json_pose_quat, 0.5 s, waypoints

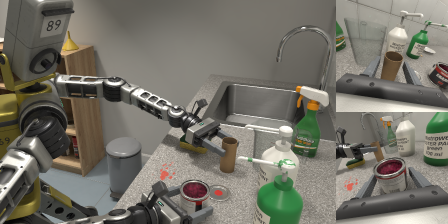R 348 -462 37, 96 21 -19, 22 -98 1, 89. L 529 -349 76, 34 -93 -15, -94 -34 0, 62. Camera 52 -932 531, 39 82 -42, 90 -43 0
{"right": {"position": [0.348, -0.462, 0.037], "rotation": [0.067, -0.766, -0.085, -0.634], "gripper": 0.089}, "left": {"position": [0.529, -0.349, 0.076], "rotation": [0.371, 0.622, -0.437, 0.534], "gripper": 0.062}}

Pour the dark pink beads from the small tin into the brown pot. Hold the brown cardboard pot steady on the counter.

{"right": {"rotation": [0.067, -0.766, -0.085, -0.633], "gripper": 0.083}, "left": {"gripper": 0.053}}
